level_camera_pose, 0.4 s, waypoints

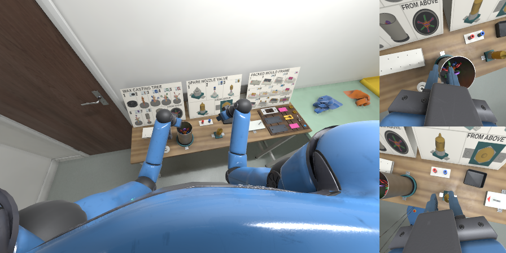R 197 657 454, -21 91 36, 87 0 50, 30. L -79 688 421, 17 91 37, 96 -6 -29, 24. Base. Camera 875, 0 86 51, 100 0 0
R549664363479591536587500550030 L480672355517591537596494471024 B500500500

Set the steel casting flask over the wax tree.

L479659351517591537596494471024
